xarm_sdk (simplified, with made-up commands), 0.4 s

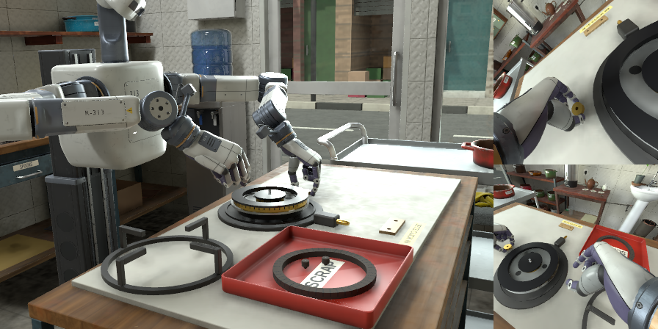R 480 -209 134, 0 53 -85, 100 0 0, 16, tips 15 25 125, 15 68 125, 6 44 74, -10 40 66, -21 39 59. L 545 111 27, 0 0 -100, -100 0 0, 14, tips 15 -26 125, 15 -67 126, 6 -43 68, -10 -40 60, -21 -40 54. Base. Camera 895 -1125 406, -38 90 -23, 92 38 -3
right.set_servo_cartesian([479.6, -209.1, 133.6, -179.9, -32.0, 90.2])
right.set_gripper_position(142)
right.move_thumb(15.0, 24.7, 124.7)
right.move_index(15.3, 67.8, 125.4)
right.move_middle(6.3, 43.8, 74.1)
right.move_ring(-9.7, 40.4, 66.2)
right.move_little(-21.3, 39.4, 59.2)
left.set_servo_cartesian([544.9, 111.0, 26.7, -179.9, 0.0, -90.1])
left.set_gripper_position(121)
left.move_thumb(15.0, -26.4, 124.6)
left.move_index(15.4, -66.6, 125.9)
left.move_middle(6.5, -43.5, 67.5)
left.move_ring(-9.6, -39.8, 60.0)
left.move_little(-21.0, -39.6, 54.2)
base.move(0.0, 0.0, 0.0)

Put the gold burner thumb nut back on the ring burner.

right.set_servo_cartesian([479.8, -209.1, 133.5, -179.9, -32.0, 90.2])
right.move_thumb(14.8, 24.9, 124.6)
right.move_index(15.0, 68.6, 125.7)
right.move_middle(6.3, 43.7, 73.9)
right.move_ring(-10.5, 40.4, 65.8)
right.move_little(-21.5, 39.5, 58.8)
left.set_servo_cartesian([544.9, 110.5, 38.0, -179.9, 0.0, -90.1])
left.set_gripper_position(0)
left.move_thumb(16.0, -34.3, 123.1)
left.move_index(16.3, -59.5, 124.3)
left.move_middle(6.5, -44.5, 65.5)
left.move_ring(-9.6, -40.8, 58.9)
left.move_little(-21.1, -40.8, 52.8)
